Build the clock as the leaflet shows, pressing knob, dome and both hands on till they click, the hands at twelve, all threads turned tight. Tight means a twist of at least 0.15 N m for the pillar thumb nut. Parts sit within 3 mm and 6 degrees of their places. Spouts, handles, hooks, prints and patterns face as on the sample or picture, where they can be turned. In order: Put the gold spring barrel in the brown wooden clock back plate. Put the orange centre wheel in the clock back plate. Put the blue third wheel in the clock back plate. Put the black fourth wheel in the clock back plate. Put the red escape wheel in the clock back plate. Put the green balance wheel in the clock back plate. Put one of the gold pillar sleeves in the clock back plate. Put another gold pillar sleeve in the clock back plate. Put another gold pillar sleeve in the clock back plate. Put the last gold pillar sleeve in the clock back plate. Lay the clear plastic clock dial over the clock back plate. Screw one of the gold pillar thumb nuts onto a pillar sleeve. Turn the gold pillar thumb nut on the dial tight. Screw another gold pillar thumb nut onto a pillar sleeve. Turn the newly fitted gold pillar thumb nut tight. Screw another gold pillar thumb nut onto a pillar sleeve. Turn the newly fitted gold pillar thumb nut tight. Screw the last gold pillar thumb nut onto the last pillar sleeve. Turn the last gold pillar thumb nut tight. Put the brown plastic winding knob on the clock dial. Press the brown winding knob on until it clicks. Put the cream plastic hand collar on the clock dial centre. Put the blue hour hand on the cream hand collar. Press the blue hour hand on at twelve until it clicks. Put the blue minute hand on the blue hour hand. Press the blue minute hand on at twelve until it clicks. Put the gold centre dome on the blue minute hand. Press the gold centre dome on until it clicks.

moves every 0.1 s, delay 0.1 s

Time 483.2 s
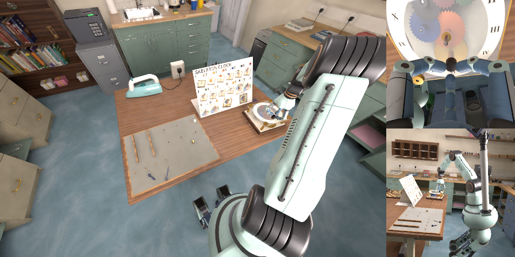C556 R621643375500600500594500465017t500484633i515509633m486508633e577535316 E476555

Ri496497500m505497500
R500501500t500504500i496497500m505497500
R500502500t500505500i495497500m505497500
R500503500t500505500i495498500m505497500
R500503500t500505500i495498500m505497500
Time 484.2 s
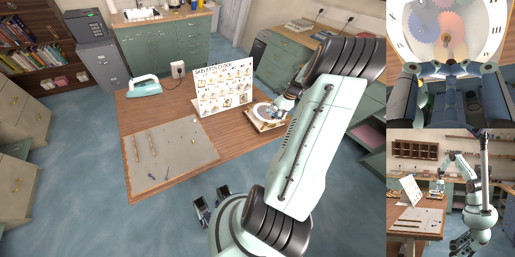C555 R621644376500600500594500465000t500494631i506503631m495504631e578536316 E476555

R500517500t500520482i474485471
R499517500
Rt500520483i474485472m526484471
R500513500
R500508500
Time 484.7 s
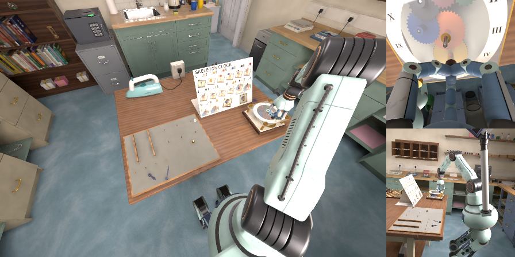C555 R621645376500600501594500465000t500495631i506503631m495504631e578536317 E476555

R500504500
R499500500
R499500500m526484470
Ri474486470
R500500500t500521481m526484469
hold
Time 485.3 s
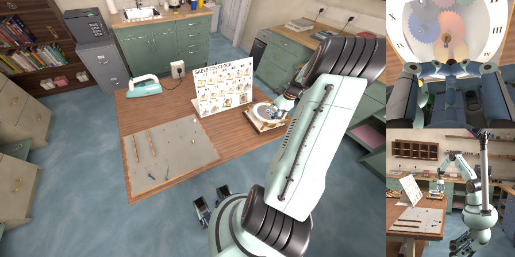C556 R621644375500600500594500465000t500495632i506503632m495503632e577536316 E476555

Rt500520482i474486471
R500499500t500513488i481490481m519489480
R500498500t500497497i498499494m502498494
R500498500t500485502i511507500m488507500
R500498500t500484503i513509502m486508502
Rt500488502i511508503
R500501500t500496500m494504501
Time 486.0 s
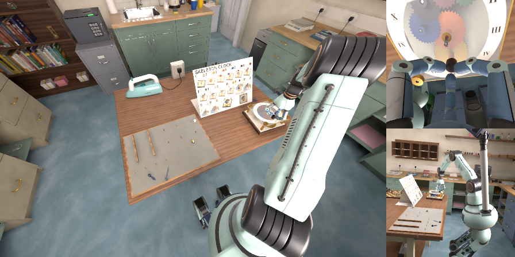C556 R621643375500600500594500465020t500480633i515509632m485509632e577535316 E476555

R500504500
R500506500i500499500m499500500
Ri500499500m500499500
hold
R500500500
